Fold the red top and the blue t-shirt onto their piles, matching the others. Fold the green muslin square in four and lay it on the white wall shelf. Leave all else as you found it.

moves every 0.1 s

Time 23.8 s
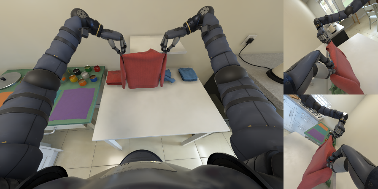C554 R536575384474596500404474502000t515541625i522553627m502549625r488547622l473549610e585564316 L473575380526596504405527485000t516462625i521449626m506451626r488453622l472451610e414562307

hold
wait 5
R500500506 L499500505
R500500512 L499500511
R499501517 L498501517
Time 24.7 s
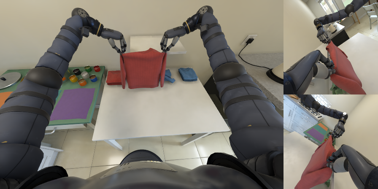C554 R536575387474596500404474502000t515541625i522553627m502549625r488547622l473549610e583562317 L472575383526596504405527485000t516462625i521449626m506451626r488453622l472451610e416561309

R499502519 L498503519
R499503514 L498504514
R500506506 L499507507500500501500
R501513499 L499513499
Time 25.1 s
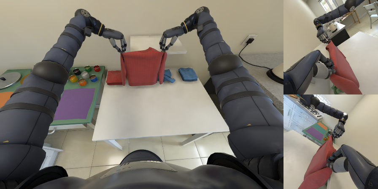C554 R535577392474596500404474502000t515541625i522553627m502549625r488547622l473549610e575556320 L472578388526597504405526485000t516462625i521449626m506451626r488453622l472451610e423557311

R502520494 L500519493e488515496
R502522492500501500500 L500522491e484519493
R501521490500502500500 L500522490500499500500e484521492
R501520488500502500500e522524489 L500520488500498500500e482520490
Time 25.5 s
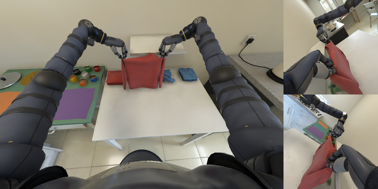C554 R535585389473596502404473503000t515541625i522553627m502549625r488547622l471549610e581565317 L472587384525597504405526484000t516462625i521449626m506451626r488453622l472451610e418564309

R502520486500502499500 L499518486500497500500
R503527484498503499500 L500518485500497500500
R503532483496503499500 L500519487500497500500
R501538482494502499500l512496499 L501519487499497500500
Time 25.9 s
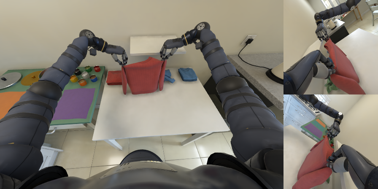C553 R537587385472595511404471507000t515542625i522554627m502549625r488547622l455559611e591574313 L472594379525597506406526480000t516462625i521449626m506451626r488453622l472451610e410573305

R499543480491501498500 L500519487499497500500
R498547479489501496500 L499519488500497500500
R498550481487501495500 L499520489499496500500
R499526489493502499500 L500520489499496501500
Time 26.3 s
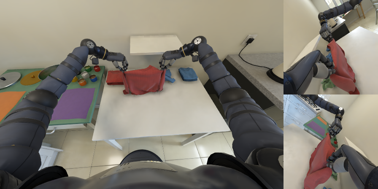C554 R537600378475596506404474512000t515541625i522553627m502549625r488547622l470550610e597583305 L473600373525597507407526475000t516462625i521449626m506451626r488453622l472451610e404579298

R501517485496503499500 L501517485499496501500
R502515482498504499500 L501515482500496501500
R501515483498504498500 L501516483500497501500
R501518486499504498500 L500518485499497501500
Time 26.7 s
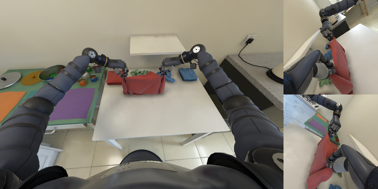C553 R537609371477597505405477518000t515541625i522553627m502549625r488547622l472549609e601588300 L473609367523597508408524469000t516462625i521449626m506451626r488453622l472451610e399584294

R500519487499503499500 L501519487499496501500
R501518485499503499500 L501518486499496501500e489505488
R501516484499504499500 L501517484500496501500
R501516485500504499500 L500516485500496501500
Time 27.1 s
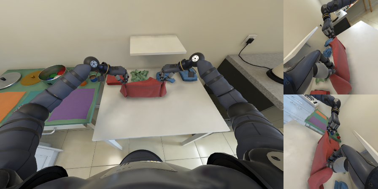C554 R537616366479598505405478523000t515541625i522553627m502549625r488547622l472549609e606592293 L473615361521597508409522464000t516462625i521449626m506451626r488453622l472451610e395586288

R500515487500503499500 L501516487499497501500
R501512491500502499500 L500511491499498501500
R501508494 L500508494500499501500
R501504496500501500500 L500504497
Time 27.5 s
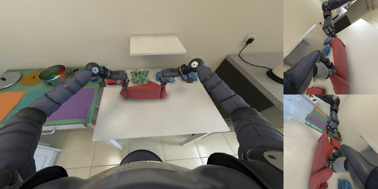C554 R538621362480598506406479526000t515541625i522553627m502549625r488547622l472549609e609594288 L474621357519598508410521461000t516462625i521449626m506451626r488453622l472451610e393589285

L500501498
hold
hold
hold
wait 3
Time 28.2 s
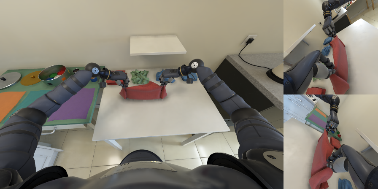C554 R538621361480598506406479527000t515541625i522553627m502549625r488547622l472549609e609594288 L474621357519598509410521461000t516462625i521449626m506451626r488453622l472451610e393589285

hold
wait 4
R500502496500501500500 L500502496500498500500
R501504492499502499500 L500505492499497500500
R502508486499504498500 L500509485499496501500
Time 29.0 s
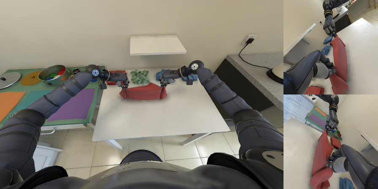C554 R538622360480598506406480529000t515542625i522553627m502549625r488547622l472549609e610595286 L474622355519598508411521459000t516462625i521449626m506451626r488453622l472451610e392589283

R502511481499506498500 L501511481499494502500
R502514478499507498500 L501513478499493502500
R502514477500508499500 L501514477499492502500
R502515476500508498500 L501515477499492502500
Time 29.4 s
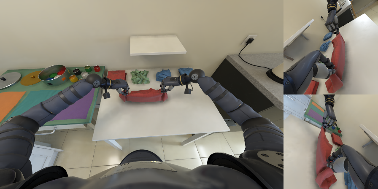C554 R539628350484598507410482540000t515542625i522553627m502549625r488547622l472549609e616596278 L474629345515599509416517448000t516462625i521449626m506451626r488453622l472451610e388591277

R502515477499508498500 L501515477499493502500
R502516477499507498500 L501516477499493502500
R502516477499507498500 L501516477499492502500
R502516477499508498500 L502516477499492502500
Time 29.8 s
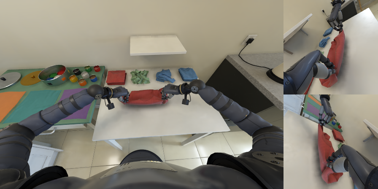C554 R540634341487599507414485549000t515542624i522553627m502549625r488547622l472549609e621595270 L475634337512599509422515440000t515462625i521450626m506451626r488453622l472451610e386595271

R501516478498509498500 L502516478498492502500
R501517478498509498500 L502517478498491502500
R501517478498509498500 L501517478498491502500
R501517478499509498500 L501517478498491502500
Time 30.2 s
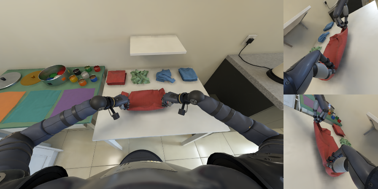C554 R540642332491599506421489560000t515542624i522553627m502549625r488547622l472549609e623596262 L475642327508599508430511430000t515462625i521450626m506451626r488453622l472451610e386600265

R501516478499509498500 L502517478498491502500
R501517478498509498500e502503484 L502517479498491502500
R501517479498509498500 L502516479498491502500
R501516481498510497500 L502516480498490502500
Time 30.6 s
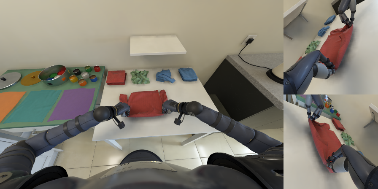C554 R541650321495600505431493572000t515542624i522553627m502549625r488547622l472549609e624598255 L476650317504600505441507419000t515462625i521450626m506451626r488453622l472451610e388606258

R501515482497510497500 L502516481497490502500
R501514483497510497500 L501515483497490503500e507512491
R501514484497509497500 L501513485497491502500
R500511488498507498500 L501510488497493502500
